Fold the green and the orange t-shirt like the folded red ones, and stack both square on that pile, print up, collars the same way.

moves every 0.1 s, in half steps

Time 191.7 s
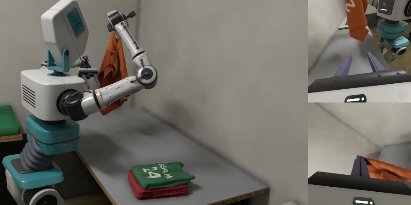C516 R451527674491523597543589483002e496566575 L411622743544547423413500451062e343594730

R504502494496506511500 L501500497
R507504492495508513500 L501500497
R507504492493510514500 L501498497499500498500
R506504495494510516500
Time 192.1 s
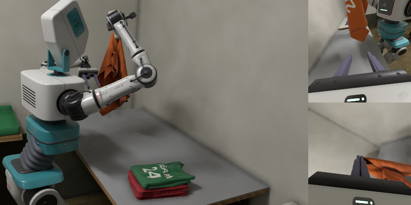C516 R453527672495526596532592477002e496564574 L411621742544546423413500451062e343594730

R506504495494510516500 L501498497
R507506492494510516500 L503498496
R507504492493510517500 L503498496497500499500
R507504492493510517500 L503498496
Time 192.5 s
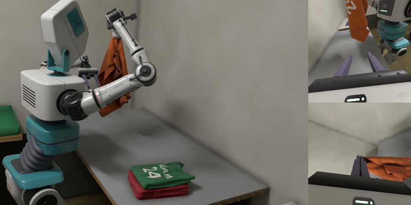C516 R454528671498530595520594471002e495563573 L412621741544546423413500451062e343595730

R507506492493512519500
R507506492493512519500e496488491 L501498497
R507506492492512520500 L503498496499500498500
R507506492492512520500 L503498496497500499500
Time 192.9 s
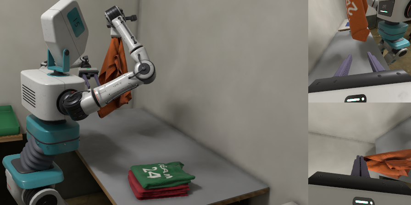C516 R456530669502536593501593464002e494560572 L412621741544545422413501451062e342595730

R507506492492512520500 L503498496497500499500
R507506492493512519500 L503498496
R506506490493512519500 L500498496
R507506492492512521500 L500498496497500499500
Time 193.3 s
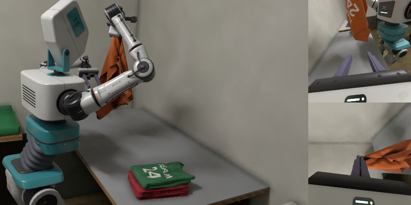C516 R457531667505542591484590460002e493558572 L413620740545544422413500451062e342595730

R507506492492512521500 L503498496
R507508492492512520500 L503498496
R507506492492512520500 L502496495499500498500
R506506490492514521500 L502496495
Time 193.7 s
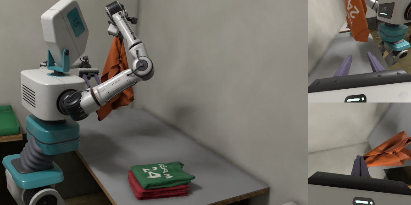C516 R459533665506548587467584456002e491556572 L413620739545542421413501451062e341595730

R507506492492514521500 L503498496497500499500
R507508492492514521500 L503498496
R506508495492514521500 L503498496497500499500
R505506493496516520500 L502498495
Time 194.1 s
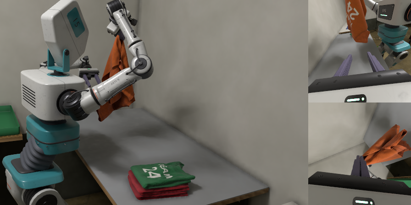C516 R461534664507554584449575457002e490555572 L414619738545540420413500451062e341595730

R505504493498518519500 L502498495
R508506494497520517500 L502496495499500498500
R508506494497520517500 L503496496496500497500
R506506495500520518500 L503498496
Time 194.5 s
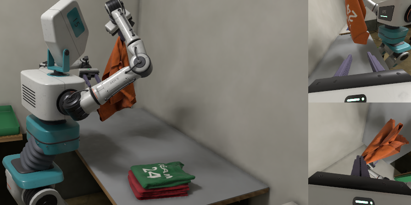C516 R462535662512556582434566464002e489553572 L414619737546539420413500451062e340596730

R508506494500520518500e494492492 L502498495
R508506494497518517500e492490493 L501498493497500499500
R505504493497518517500 L502496495
R506506495497518517500 L503498496
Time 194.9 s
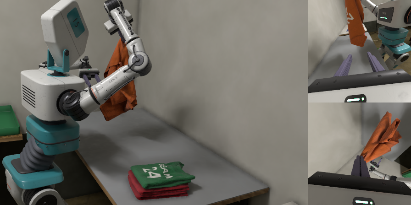C516 R464537661516560579421556474002e488552571 L415618736546537419413500451062e340596730

R506506495499520516500 L502498495497500499500
R506506495499520516500 L502498495
R506506495499518516500 L502498495
R506506495500518518500 L502496495499500498500
